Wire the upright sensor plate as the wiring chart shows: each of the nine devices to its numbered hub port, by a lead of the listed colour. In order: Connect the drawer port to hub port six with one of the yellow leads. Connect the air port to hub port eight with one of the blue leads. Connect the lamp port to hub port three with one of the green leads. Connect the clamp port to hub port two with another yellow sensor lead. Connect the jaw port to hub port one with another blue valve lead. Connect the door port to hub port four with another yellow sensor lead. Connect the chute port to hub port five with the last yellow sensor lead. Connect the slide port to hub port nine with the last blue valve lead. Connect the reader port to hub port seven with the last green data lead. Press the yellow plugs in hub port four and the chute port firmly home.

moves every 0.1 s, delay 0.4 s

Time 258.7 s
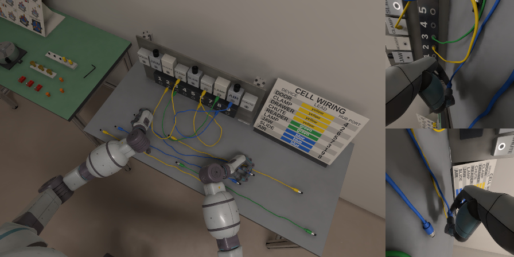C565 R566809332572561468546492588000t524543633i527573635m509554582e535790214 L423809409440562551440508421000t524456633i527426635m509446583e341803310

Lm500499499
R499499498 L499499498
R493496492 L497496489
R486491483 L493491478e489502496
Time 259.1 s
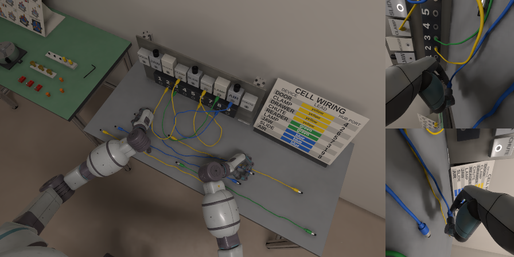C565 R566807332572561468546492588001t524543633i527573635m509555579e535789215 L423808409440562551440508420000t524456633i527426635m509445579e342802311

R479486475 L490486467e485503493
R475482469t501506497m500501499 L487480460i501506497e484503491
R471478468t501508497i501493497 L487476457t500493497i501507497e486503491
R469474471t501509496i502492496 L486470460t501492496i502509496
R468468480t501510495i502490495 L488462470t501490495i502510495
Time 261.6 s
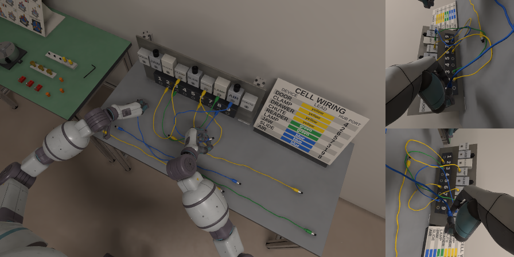C565 R515763359574560531464497593000t525544633i527573635m509556578e539777232 L430782414508564576401514498000t524456633i527427636m509445578e305779320

R480501534499482501500 L514513530499519497500
R479501535499482500500 L517515531500515498500
R479499536500482500500 L519515534500509498500
R480500533500484501500 L519515532500504500500
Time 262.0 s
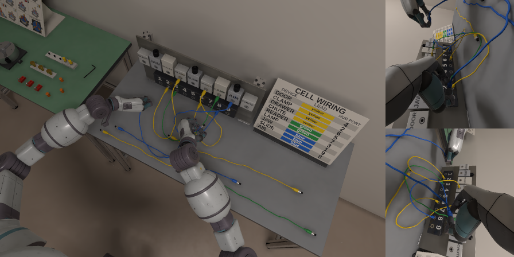C565 R505762375562560550438499579000t525544633i527573635m509556578e538772240 L436789425533563571406518528000t524456633i527427636m509445578e307768329

R484499528499486501500 L516514528
R486500522499489501500 L512510523
R490500516500493501500 L509507517e520496507
R494501510500496501500t501513494 L505504510e511496505
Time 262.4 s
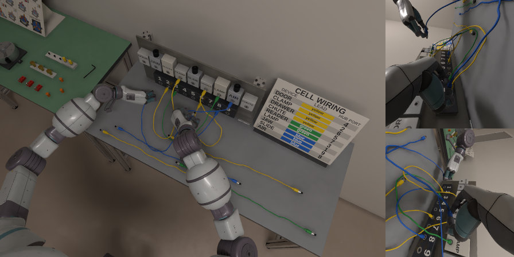C565 R496762388550561561423500563000t525544633i527573635m509556578e537768247 L443794436547562563413521544000t524456633i527427636m509445578e321772333

R498500504t501509496i502491496 Le504498502
Rt500506497i501494497 L499501500500500500500t501489494i502511494
Lt500493497i501507497m500499500
Lt500494497i501506497
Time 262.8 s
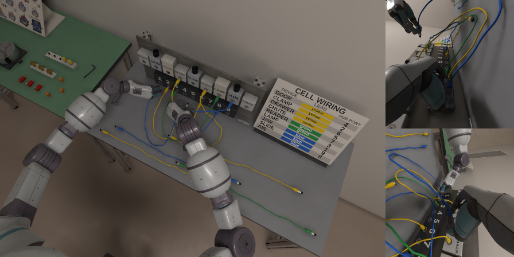C565 R490762398540562568414500551000t525544633i527573635m509556578e535764254 L449799446548562562413521546000t524456633i527427636m509445578e335771337

hold
L501500502
L502499504
L503498505
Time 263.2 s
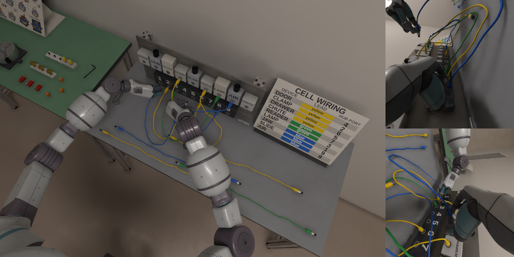C565 R489762399539562568413500549001t524544633i527573635m509556578e534763255 L449799447548562562413521546001t524456633i527427636m509444578e336771338

L503499505
hold
hold
hold
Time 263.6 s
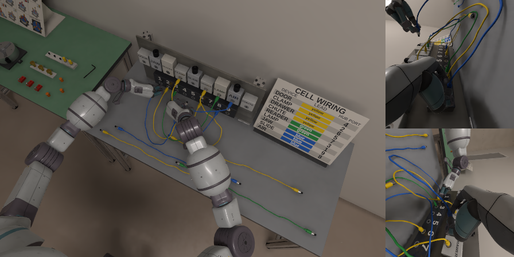C565 R489762400539562568413500549001t524544633i527573635m509556578e534763255 L449799448548562562413521545001t523456633i527427636m509444578e337771338

L501499502
L501500503
L502500503
L501500502
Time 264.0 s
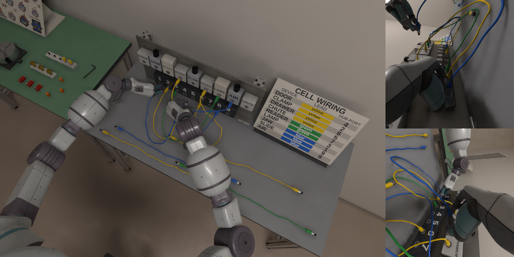C565 R489762400539562568413500549001t524544633i527573635m509556578e534763255 L450799449548562562413521545001t523456633i527427636m509444578e339770339

L501500502
L500501502
hold
Lt501493497
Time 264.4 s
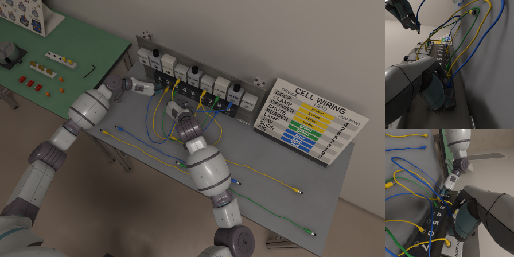C565 R489762400539562568413500549001t524544633i527573635m509556578e534763255 L451799450548562562413521545001t523456633i527427635m509444578e340770339

Lt501492496i501508496
Lt502490496i502509496
L501500501t502488494i502512494
L501501502t503485492i503514492
L501501502t502484492i503515492
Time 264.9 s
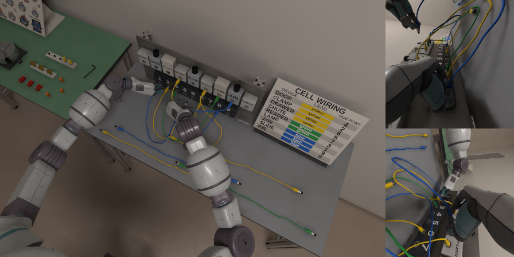C565 R489762399539562568413500549001t524544633i527573635m509556578e534763255 L451799451548562562413521545001t523456633i527427635m509444578e341770339

L501501503i503516492
hold
L501502503
L501502503
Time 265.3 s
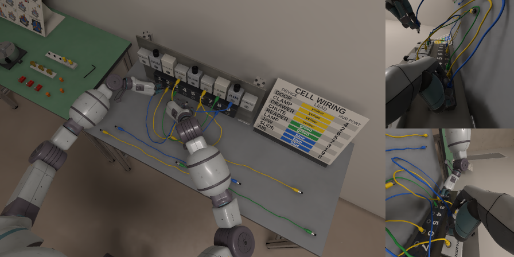C565 R489762399539562568413500549001t524544633i527573635m509556578e534763255 L451799451548562562413521545001t524456633i527427635m509444578e341770340

hold
L501501503
L502501503
L502502504
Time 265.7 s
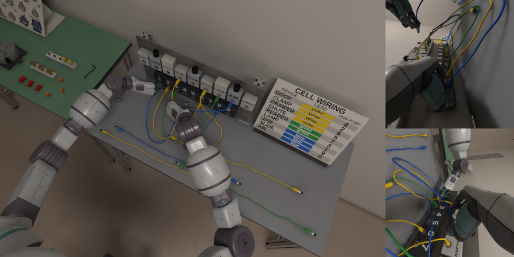C565 R489762399539562568413500549001t524544633i527573635m509556578e534763255 L451799451548562562413521546001t523456633i527427635m509444578e342770340

L502502505
L503502506
L504501507
L504501508
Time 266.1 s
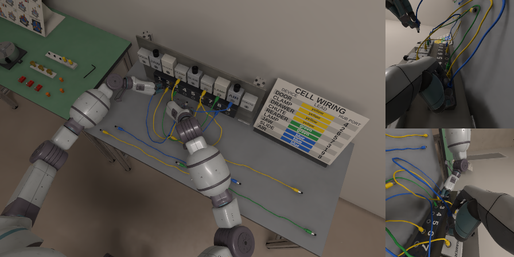C565 R489762399539562568413500549001t524544633i527573635m509556578e534763255 L451799452548562562413521545001t523456633i527427635m509444578e342770340

L504502509
L504502509
L504503508
hold
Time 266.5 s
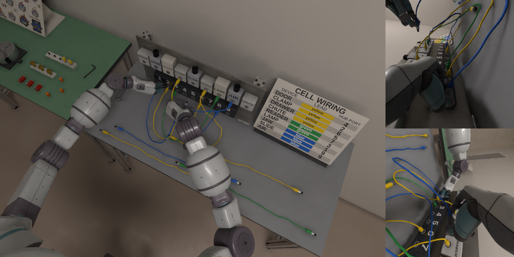C565 R489762399539562568413500549001t524544633i527573635m509556578e534763255 L452799452548562562413521546000t524456633i527427635m509444578e344769340

L503504506
hold
hold
hold
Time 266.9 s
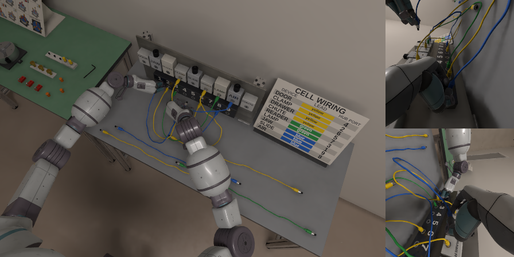C565 R489762399539562568413500549001t524544633i527573635m509556578e534763255 L452799454548562562414521546000t524456633i527427635m509444578e346768341

L501502503t501491496i502508497
L500501500t500500499i500501500
L498503495t500501500i500499500
L495505488501500499500
L493506484502500499500t500501500i500498500e480510493
L494505485t501502500
